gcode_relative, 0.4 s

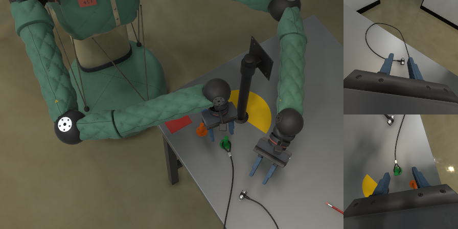R 810 211 129, 28 -1 -96, -3 -100 0, 60. L 999 259 132, 42 -66 -63, -84 -54 0, 38. Camera 1498 -179 1842, -43 14 -89, 38 92 -4

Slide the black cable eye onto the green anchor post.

M2
